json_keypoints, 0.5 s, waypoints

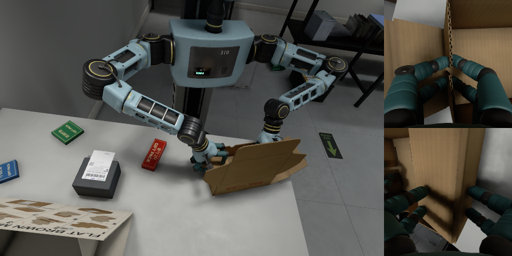R 446 -45 62, 6 49 -87, 8 -87 -49, 52, tips 19 -34 117, 19 34 118, -19 34 117, -19 -41 124. L 456 166 42, 46 -10 -88, -4 -100 9, 0, tips 19 8 129, 19 -5 124, -19 -6 126, -19 9 127. Base. Camera 854 -293 770, -62 21 -75, 20 97 11
{"right": {"points": [439.6, -104.2, 166.7, 443.4, -14.0, 79.8, 449.0, -76.6, 44.9], "thumb": [18.6, -34.0, 117.4], "index": [18.6, 34.1, 117.6], "middle": [-18.6, 34.1, 117.4], "ring": [-18.6, -41.2, 124.0]}, "left": {"points": [400.3, 178.1, 147.4, 455.3, 156.4, 42.5, 456.0, 176.3, 40.7], "thumb": [18.9, 8.0, 129.5], "index": [18.6, -4.7, 123.8], "middle": [-18.6, -6.2, 125.6], "ring": [-18.6, 8.5, 126.7]}, "base": [0.0, 0.0, 0.000]}

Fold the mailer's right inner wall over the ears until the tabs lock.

{"right": {"points": [437.5, -85.7, 152.8, 443.2, -16.9, 50.0, 447.1, -74.3, 29.9], "thumb": [18.6, -27.6, 112.8], "index": [18.6, 29.2, 114.3], "middle": [-18.6, 29.0, 114.1], "ring": [-18.6, -39.9, 124.6]}, "left": {"points": [401.3, 178.8, 146.0, 456.0, 157.3, 40.9, 456.8, 177.2, 39.1], "thumb": [18.6, -4.5, 123.4], "index": [18.6, 9.3, 115.4], "middle": [-18.6, -0.2, 123.1], "ring": [-18.6, 1.0, 123.6]}}
